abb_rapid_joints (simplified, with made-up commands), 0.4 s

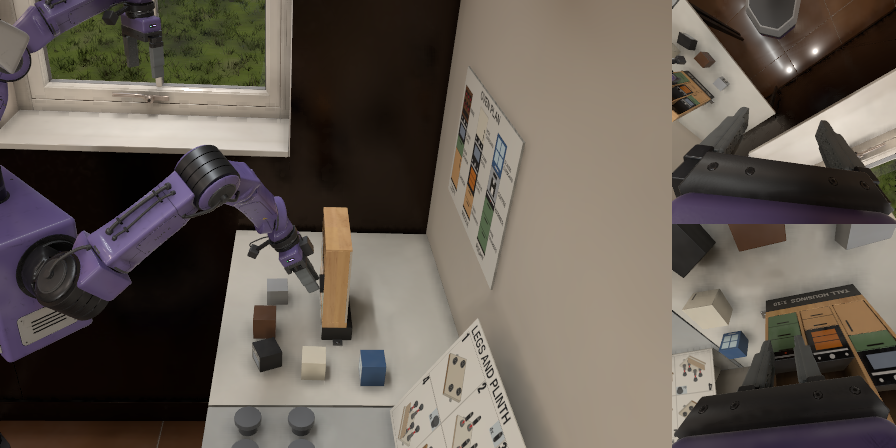R joints 131 18 19 94 -65 -52 115, 608 -299 152, 35 -35 -87, 70 71 0, 30. L joints 153 3 18 44 44 -143 67, 527 202 565, 0 0 -100, 0 100 0, 94. Torso joints 830. Base. Camera -315 -1151 1069, 65 56 -51, 67 -74 5
T_ROB_R: MoveAbsJ [131.3,18.4,18.8,94.2,-64.9,-52.0,114.9], v10, fine, tool0;
T_ROB_R: g_MoveTo 29.9;
T_ROB_L: MoveAbsJ [152.9,3.3,18.3,44.2,44.2,-142.7,66.9], v10, fine, tool0;
T_ROB_L: g_MoveTo 94.0;
Set_torso [830.0];
Set_base [0.0,0.0,0.0];

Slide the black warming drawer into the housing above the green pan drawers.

T_ROB_R: MoveAbsJ [130.3,19.0,18.8,92.0,-64.2,-52.1,112.8], v30, fine, tool0;
T_ROB_L: MoveAbsJ [152.7,3.2,18.3,44.0,44.3,-142.9,67.0], v10, fine, tool0;
Set_base [-0.1,0.0,0.0];
